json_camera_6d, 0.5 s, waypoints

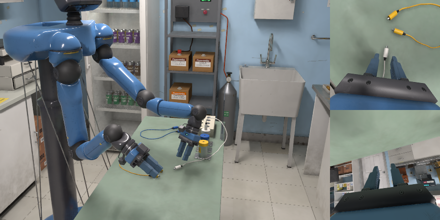R -32 234 1297, 76 64 -10, 37 -31 87, 34. L 83 222 1624, -35 94 8, -59 -28 75, 34. Base. Camera 815, 1 -94 -34
{"right": {"position": [-0.032, 0.234, 1.297], "rotation": [-0.530, 0.702, 0.477, 0.375, -0.311, 0.873], "gripper": 0.034}, "left": {"position": [0.083, 0.222, 1.624], "rotation": [-0.727, -0.216, -0.651, -0.593, -0.280, 0.755], "gripper": 0.034}, "base": [0.000, 0.000, 0.000]}

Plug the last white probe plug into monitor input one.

{"right": {"position": [-0.032, 0.234, 1.299], "rotation": [-0.530, 0.702, 0.476, 0.376, -0.309, 0.873], "gripper": 0.034}, "left": {"position": [0.067, 0.268, 1.633], "rotation": [-0.723, -0.214, -0.657, -0.601, -0.277, 0.750], "gripper": 0.034}, "base": [0.000, 0.000, 0.000]}
